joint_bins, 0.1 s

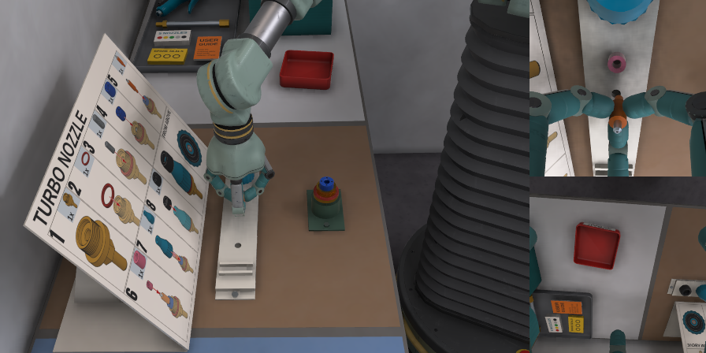R joints 109 1 -87 84 -110 116 136, 446 82 1057, 0 0 -100, 0 100 0, 142, tips 0 -82 147, 71 41 147, -71 41 147. L joints 92 1 111 86 63 81 129, 463 507 812, 0 0 -100, -53 -85 0, 10, tips 0 14 132, 11 -6 132, -11 -6 132. Torso joints 320. Base. Camera 79 1107 1526, 36 -64 -68, -89 -46 -4

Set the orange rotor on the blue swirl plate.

127 128 128 129 128 128 129 255 128 128 128 128 128 128 128 128 128 135 124 130 144 128 124 120 0 128 128 128 128 128 128 128 128 128 129 128 128 128
